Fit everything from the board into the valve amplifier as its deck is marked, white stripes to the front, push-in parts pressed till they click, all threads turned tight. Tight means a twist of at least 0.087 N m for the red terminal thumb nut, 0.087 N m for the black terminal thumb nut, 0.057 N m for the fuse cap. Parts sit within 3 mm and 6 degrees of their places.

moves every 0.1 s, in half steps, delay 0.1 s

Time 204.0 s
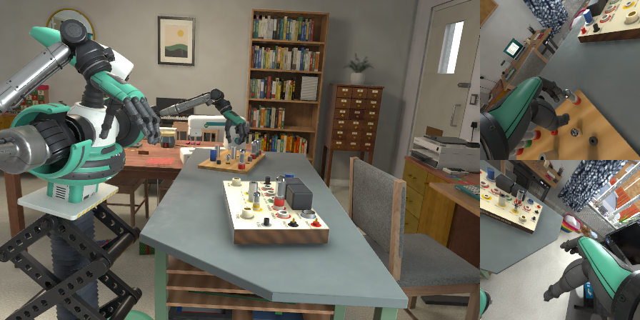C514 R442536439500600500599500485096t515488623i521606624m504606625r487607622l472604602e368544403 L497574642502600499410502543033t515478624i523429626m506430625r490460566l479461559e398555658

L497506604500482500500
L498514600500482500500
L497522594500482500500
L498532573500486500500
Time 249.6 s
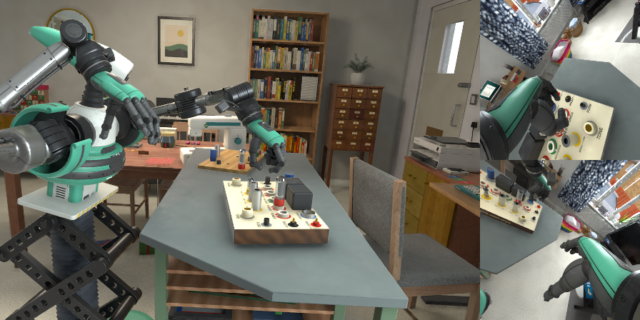C514 R442536439500600500599500485096t515488623i521606624m504606625r487607622l472604602e368544403 L520561474502600501416501555008t518470606i518436608m506457574r490460566l479461559e458527560

L493488556506494499500
L493488566506494499500
L493490576508492500500e505478567
L493490587511492498500
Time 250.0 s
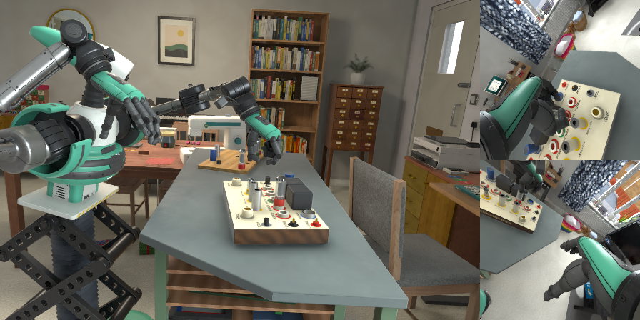C514 R442536439500600500599500485096t515488623i521606624m504606625r487607622l472604602e368544403 L519559487503600505414500551008t518470606i518436608m506457574r490460566l479461559e460524571

L490492596511492498500
L489494604511492498500
L489496612513490499500e488484588
L489496621515488497500e479482590
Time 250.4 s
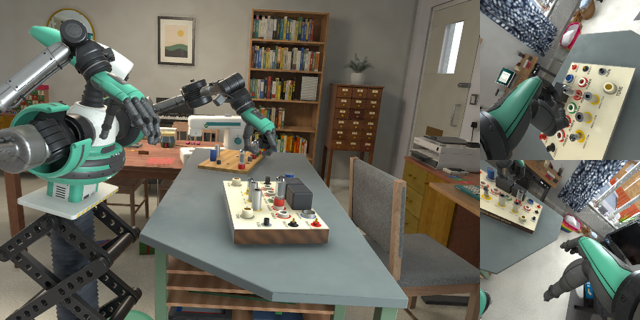C514 R442536439500600500599500485096t515488623i521606624m504606625r487607622l472604602e368544403 L517557508504599513411498545008t518470606i518436608m506457574r490460566l479461559e460521589

L489496629515488497500e477492593
L488500635515488497500e472502596
L489498639515488497500e464502594
L487500645517488498500e458508593
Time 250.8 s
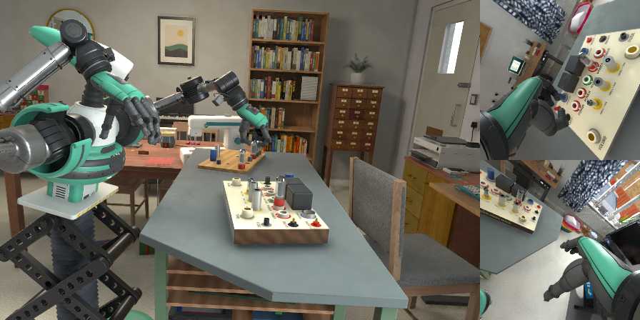C514 R442536439500600500599500485096t515488623i521606624m504606625r487607622l472604602e368544403 L514557536506597523407497537008t518470606i518436608m506457574r490460566l479461559e455519609

L487498649517486498500e450510591
L486500651517486498500e445516588
L486498653517486498500
L488498653517486498500
